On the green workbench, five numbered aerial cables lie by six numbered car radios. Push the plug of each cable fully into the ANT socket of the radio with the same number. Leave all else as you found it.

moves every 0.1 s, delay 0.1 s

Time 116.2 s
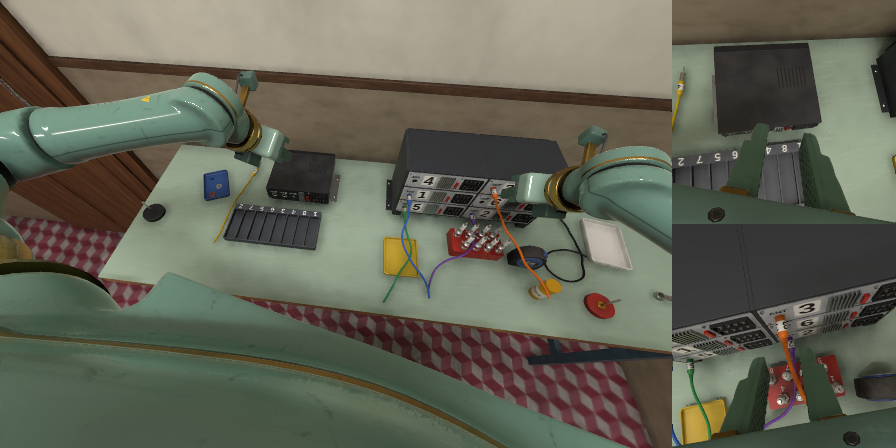C559 R594603332508582557599499486026e627559239 L470596356524582551590500457027e388552305

R500500499
L499500500
R501499498 L495502503
R501499497 L488506507
R502498494500501500500 L476512514
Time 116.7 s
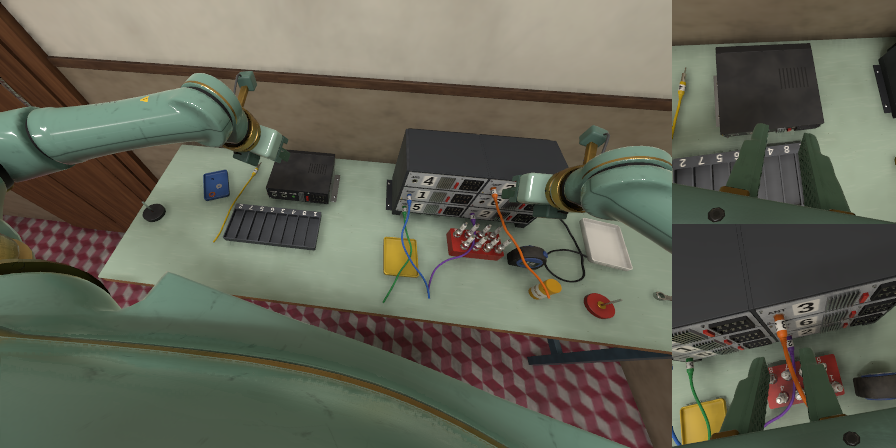C559 R594603332508582557599499486026e627559239 L469597357524582552590501457027e387552305

R502497491 L465517520
R503496488500501500500 L458520525
R505496485500502500500 L455522527
R506495483500503500500 L454523528
R507494481500503500500 L454523528
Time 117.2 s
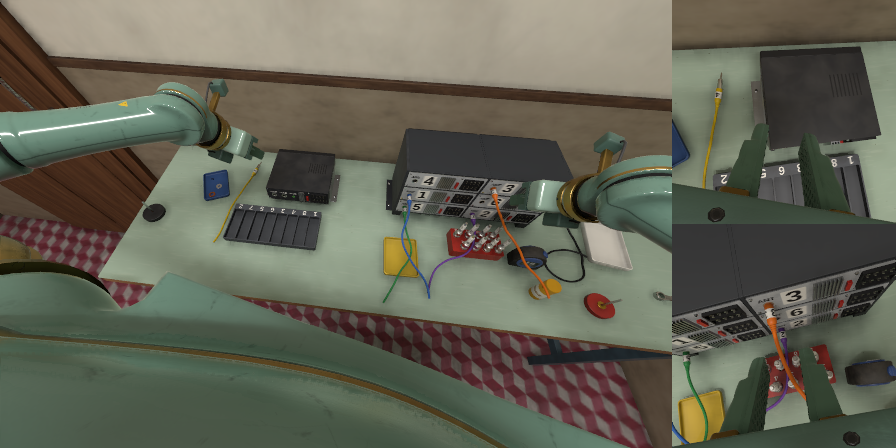C559 R596601326510582556599499484026e629557234 L449607369524582551590501457027e380548297

R507494479500502500500 L453523528
R506494479500502500500 L454523528
R506495481500503500500 L454524528500499500500
R506495484 L457526527500498500500
R505496487500502501500 L465531521501495499500
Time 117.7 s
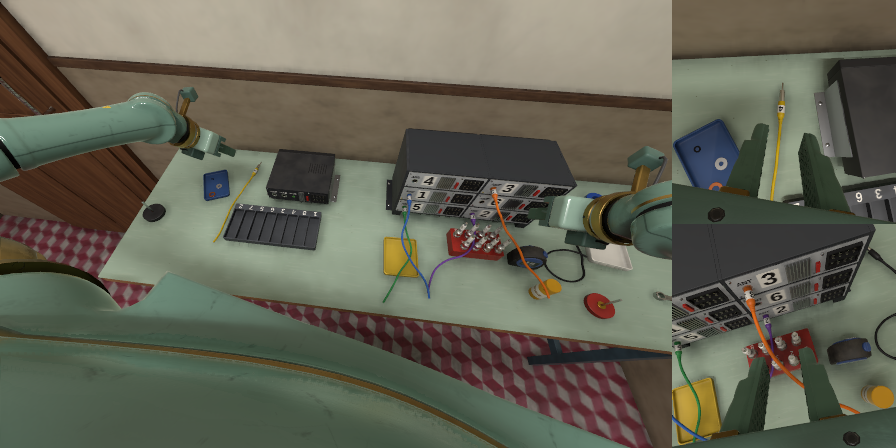C559 R600598315513582556598499479026e632553225 L424620385524582552591501458027e379548296

R503497489 L475535515501492499500
R503498492500501500500 L486531508501491500500
R502498495 L495524503501491500500
L499515500501494500500
R501499498 L501508500501497500500
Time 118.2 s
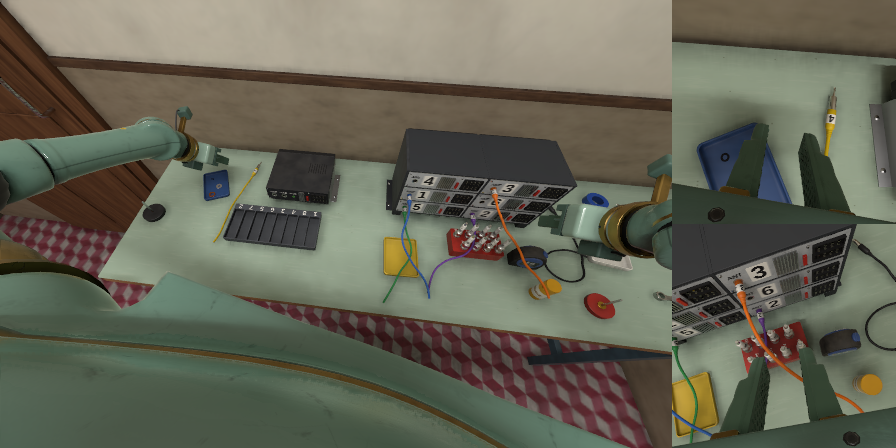C559 R601597311513582556597500477026e634551220 L414635390518581556595500470027e384556298

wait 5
L500499500
hold
hold
hold
L508503503
